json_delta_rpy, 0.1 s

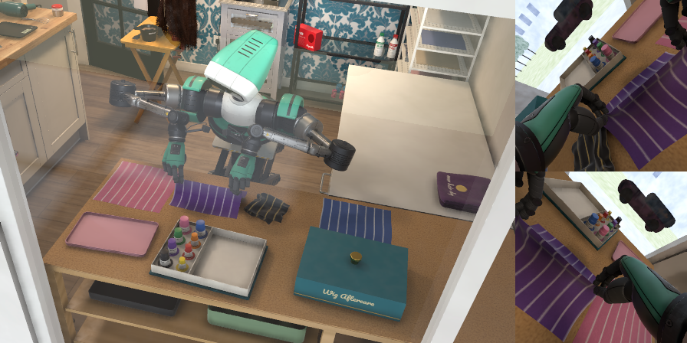R 527 -101 879, 0 0 -100, 97 24 0, 0, tips 16 42 125, 24 53 126, 6 51 126, -10 43 56, -22 42 51. L 514 114 881, -1 0 -100, -99 11 1, 0, tips 16 -42 122, 23 -55 125, 6 -54 124, -10 -43 56, -22 -41 51. Base. Camera 1863 505 1993, -79 -19 -59, -28 96 7

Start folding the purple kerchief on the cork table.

{"right": {"position": {"x": 7.5, "y": 0.4, "z": 7.2}, "rotation": {"roll": 0.0, "pitch": -0.3, "yaw": 0.0}}, "left": {"position": {"x": 7.9, "y": 0.3, "z": 6.9}}}
